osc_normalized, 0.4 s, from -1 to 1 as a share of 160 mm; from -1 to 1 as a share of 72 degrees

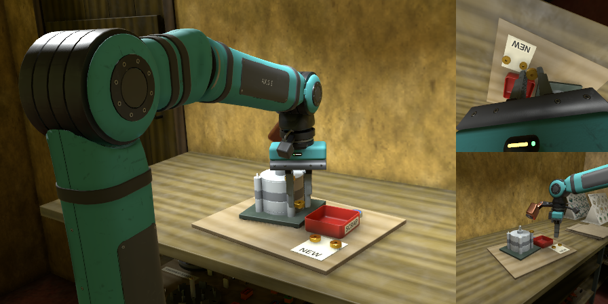R 575 21 109, 0 1 -100, -39 92 1, 22. Camera -375 -445 509, 80 54 -26, 54 -84 -7

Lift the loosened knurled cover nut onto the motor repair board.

[-0.043, -0.038, -0.322, 0.005, 0.003, -0.306, 0.99]
